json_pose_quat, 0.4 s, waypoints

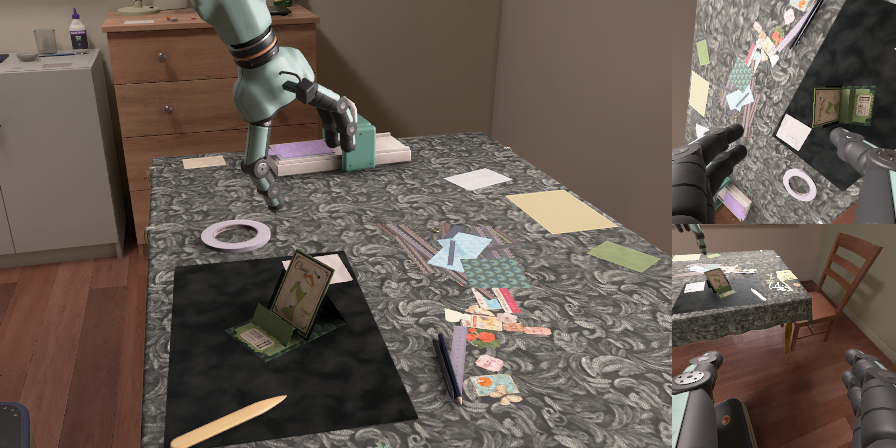R 474 17 237, 38 66 -65, 87 -50 -1, 152, tips 0 -92 177, 15 90 178, -15 90 178. L 392 734 234, -14 40 -90, 32 -85 -43, 112, tips 0 72 177, 15 -62 179, -15 -62 179. Camera 1233 421 549, -84 35 -41, 39 92 -1
{"right": {"position": [0.474, 0.017, 0.237], "rotation": [0.213, -0.788, -0.451, -0.361], "gripper": 0.152, "thumb": [0.000, -0.092, 0.177], "index": [0.015, 0.090, 0.178], "middle": [-0.015, 0.090, 0.178]}, "left": {"position": [0.392, 0.734, 0.234], "rotation": [0.216, -0.960, -0.173, 0.034], "gripper": 0.112, "thumb": [0.000, 0.072, 0.177], "index": [0.015, -0.062, 0.179], "middle": [-0.015, -0.062, 0.179]}}

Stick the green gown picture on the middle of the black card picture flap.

{"right": {"rotation": [0.213, -0.787, -0.451, -0.362]}, "left": {"position": [0.366, 0.693, 0.287], "rotation": [0.279, -0.944, -0.173, 0.042], "gripper": 0.141, "thumb": [0.000, 0.083, 0.178], "index": [0.015, -0.083, 0.178], "middle": [-0.015, -0.083, 0.178]}}
